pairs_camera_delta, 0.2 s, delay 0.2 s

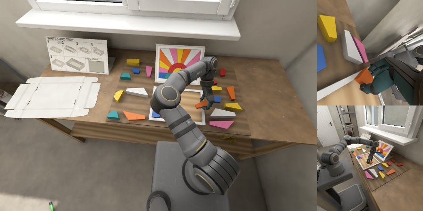R 245 -7 715, -16 54 83, 32 82 -47, 28, tips 13 17 105, 18 58 106, 3 58 105. Base. Camera 692, 0 -51 -86

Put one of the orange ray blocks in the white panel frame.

position x=-23 y=+37 z=+17 rotation rx=-0.6 ry=+7.7 rz=+14.1 grip=-15 thumb thumb_x=+1 thumb_y=+12 thumb_z=-2 index index_x=+0 index_y=-9 index_z=-2 middle middle_x=+0 middle_y=-3 middle_z=-1 | base forward=+0 left=+0 turn_left=+0.0
